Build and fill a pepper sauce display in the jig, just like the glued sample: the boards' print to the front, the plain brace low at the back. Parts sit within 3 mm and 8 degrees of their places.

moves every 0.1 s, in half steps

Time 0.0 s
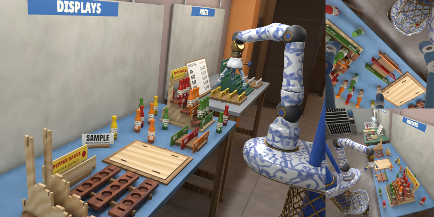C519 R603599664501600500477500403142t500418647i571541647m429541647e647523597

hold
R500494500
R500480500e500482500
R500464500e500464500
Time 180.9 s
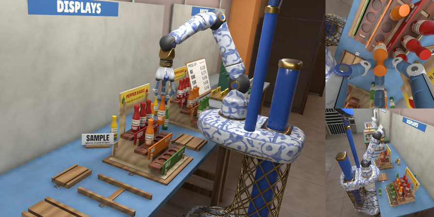C519 R508607590500600501411500545018t500483647i515508646m485508646e563516642

R468550428
R477544456
R486534476
R493518492
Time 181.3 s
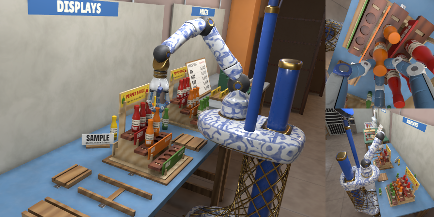C519 R503616579501600500411500545018t500483647i515508646m485508646e551523637

hold
hold
hold
R502508501498500499500
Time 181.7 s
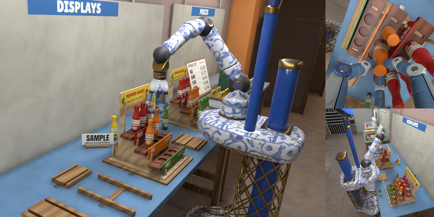C519 R503617579500600500411500545018t500483647i515508646m485508646e551523637

R502520501497500497500t500514493m514492492
R500526500
R500522500
R502518501
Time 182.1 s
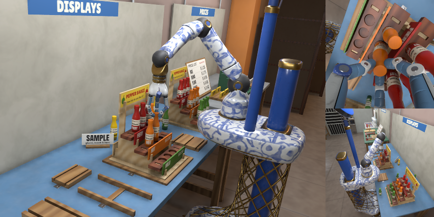C519 R503622579501600499411502545018t500484646i515508646m485508646e549525637

R502516501
R500518500
R500518500
R500512500
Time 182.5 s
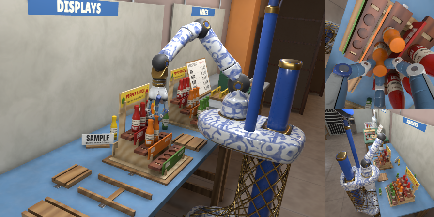C519 R503626579501600499411502545018t500484646i515508646m485508646e547526637

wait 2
R500502500t500507497i492495496m507496497
Rt500499500i499500500m501500500
Ri501500500m499500500
Rt500498500i501501500m499501500
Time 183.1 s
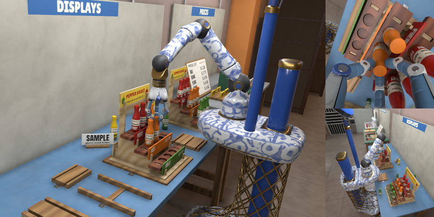C519 R503626579501600498411502545021t500482647i517509647m484509646e547526637

Rt500498500i502501500m498501500
Rt500498500i502501500m498501500
Rt500495500i504503500m495503500
Ri503502500m496502500
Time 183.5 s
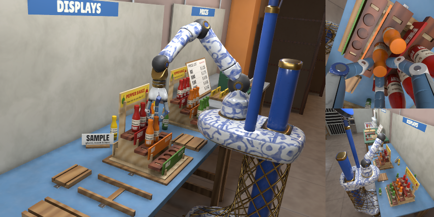C519 R503627579501600499411502545029t500478647i519511647m481511646e547526637

hold
hold
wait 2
R500480500
R500462503e514490509
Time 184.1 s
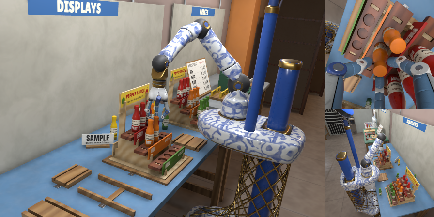C519 R503625579501600499411502545032t500476647i521512647m479512646e548526637

R502460507
R504470514
R512476533502500501500
R519476559503500505500t500499500i501501500
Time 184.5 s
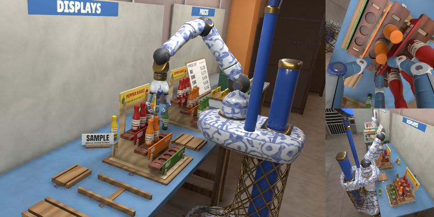C519 R504619582500600499411501545032t500476647i521512647m479512646e553522639

R527476584503500505500
R530476596503500505500t500499500m499501500e582460533
R531480602503500505500e585462528
R530482606505500504500t500499500i501501500e590464516
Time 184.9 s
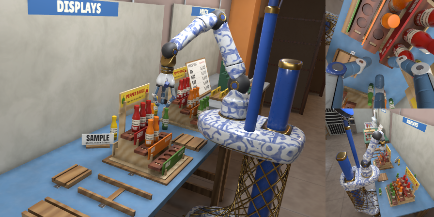C519 R509614601495600501411495545034t500475647i522513647m478512646e570514645

R528486608505500504500m499501500e584470504
R524492610505500504500t500498500i502501500m498501500e577476498
R518498612e557486502
R510506611t500498500i502501500m498501500e536496516
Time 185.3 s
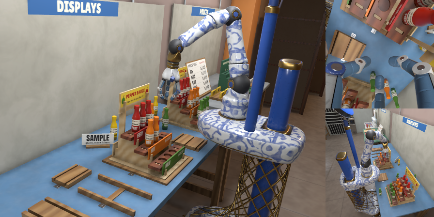C519 R514612624492600503411492545038t500473647i523514647m477513646e585509646

R498518607e509508540
R488530604500502497500t500498500i502501500
R477540602499502494500m499501500
R469546599498500493500m499501500
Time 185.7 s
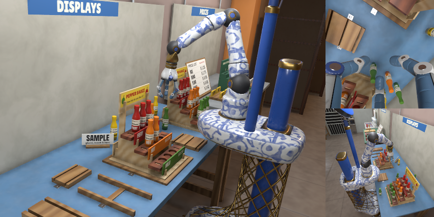C519 R512617646494600502411494545042t500471647i525515647m475514646e584512658

R465548595499500494500t500499500
R462546595499500494500
R462542598
R464540599501500498500e471554561
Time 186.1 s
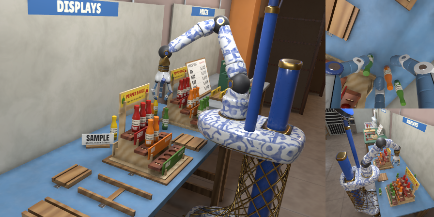C519 R505627666499600500411499545043t500470647i525515647m475515646e576522673

R466538599501500498500
R467538602
R467538602
R468536600
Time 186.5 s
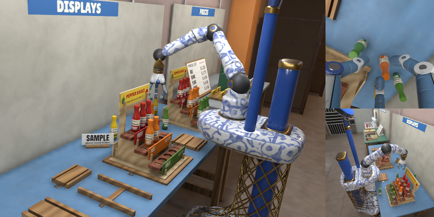C519 R499634686500600499411500545043t500470647i525515647m475515646e571534684

R472534588503500500500
R476532574
R484528546
R490522525
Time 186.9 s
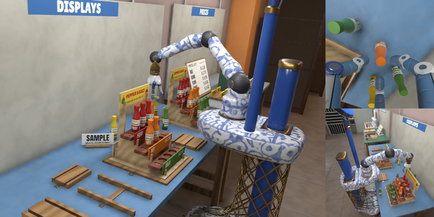C519 R494641702501600499411501545043t500470647i525515647m475515646e567543690

R495512509
hold
hold
hold
hold
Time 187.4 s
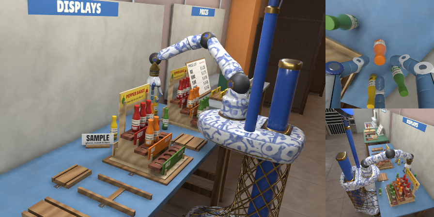C519 R494643703500600500411500545043t500470647i525515647m475515646e566544690

hold
R498500499
hold
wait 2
R500516500
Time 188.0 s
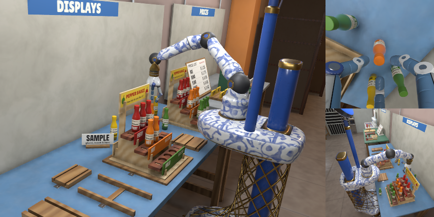C519 R493643703500600500411500545043t500470647i525515647m475515646e566545690

R500532500e496520512
R500538500
R501534498
R501520498
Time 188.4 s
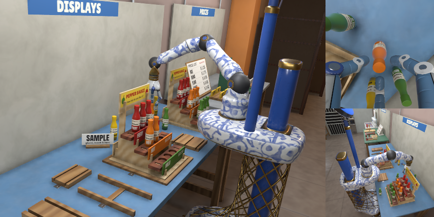C519 R493650703500600500411500545043t500470647i525515647m475515646e564548692

hold
hold
R500500500t500503500i497498500m502499500
Rt500509500i492495500m507496500
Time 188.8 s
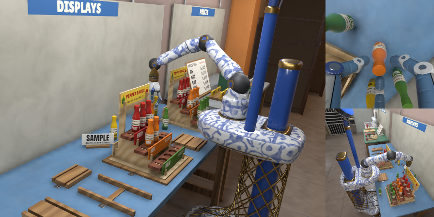C519 R493651703500600500411500545041t500472647i524514647m475514646e564549692

Rt500512500i489494500m510494500
Rt500512500i489494500m510494500
Rt500502499i497498499m502498499
Rt500506497i492495496m507496496
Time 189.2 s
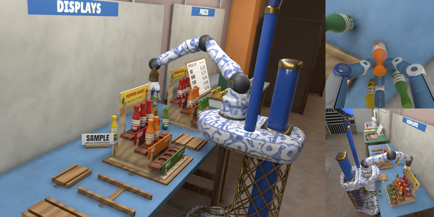C519 R493651703500600500411500545022t500481647i516509647m483510647e564549692

Rt500510495i487492492m513493493
Rt500514494i484491491m516491492
hold
hold
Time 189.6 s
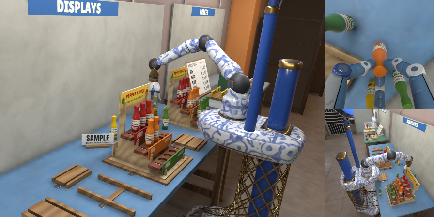C519 R493651703500600500411500545018t500484646i514508646m484509646e564549692

Rt500511495
hold
R502496501
hold
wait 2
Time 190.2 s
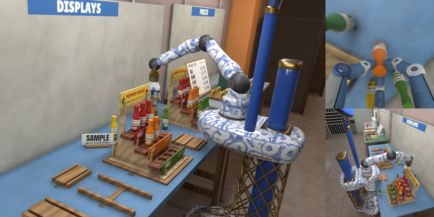C519 R493650703500600500411500545018t500483646i514508646m485509646e564549692

R501486498
R502470494
R505460481
R507456462
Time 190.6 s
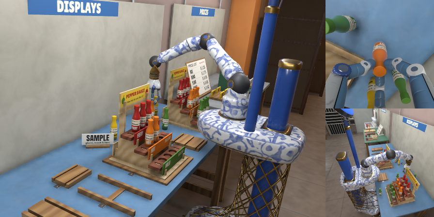C519 R494646701500600500411500545018t500483646i514508646m485509646e566545691

R514450442
R520442424
R526442413e527442463
R532444410
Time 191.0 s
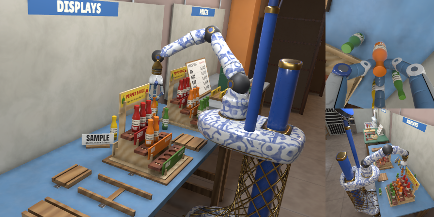C519 R498635687499600501411499545018t500483646i514508646m485509646e570534683

R535448410
R537450409
R540454406
R544458407e536454446
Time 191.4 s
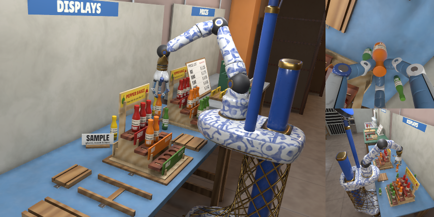C519 R505625668499600501411499545018t500483646i514508646m485509646e576522672

R545462406e537458445
R545466406e537460442
R544468404e533462437
R542472403e532466436
